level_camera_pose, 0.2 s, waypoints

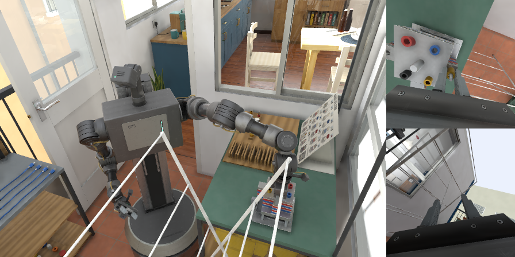R -369 1077 799, 45 -55 -70, -73 -68 7, 50. L 292 920 725, 0 100 0, -29 0 -96, 18. Base. Camera 1862, -4 59 80, 100 6 0
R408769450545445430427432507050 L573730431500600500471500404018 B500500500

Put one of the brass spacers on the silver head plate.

L573730431500600500471500404042
